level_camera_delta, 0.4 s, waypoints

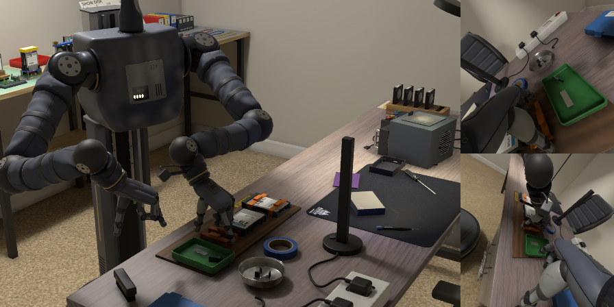R -209 685 1321, 0 100 0, 91 0 41, 67, tips 15 -10 124, 15 100 126, 6 44 74, -10 40 66, -22 39 59. L -44 766 1435, 0 100 0, -83 0 56, 68, tips 15 10 124, 15 -103 125, 6 -43 74, -10 -40 66, -21 -39 59. Base. Camera 798, 0 36 93, 100 1 0

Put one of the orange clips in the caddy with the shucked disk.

R500499500500500500501i500504498m500500499r500500500l500500499 L500506500500500500501t500500500i500499500m500500500r500501499l500500500 B500500500
